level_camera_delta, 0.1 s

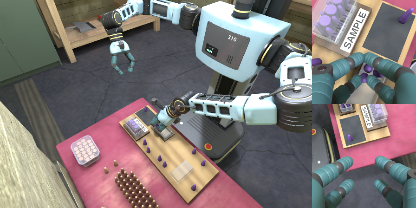R -143 506 679, 21 87 -46, -91 0 -41, 28, tips 19 -22 131, 19 22 131, -19 22 131, -19 -23 131. L 6 641 474, -44 87 22, 45 0 89, 0, tips 19 6 131, 19 -7 131, -19 -9 131, -19 11 131. Base. Camera 710, 0 73 68, 100 0 0

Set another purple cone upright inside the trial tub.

R500500500t500500500i500500500m500500500r500500500 L500500500500500500505t500507500i500494500m500497499r500502499 B500500500
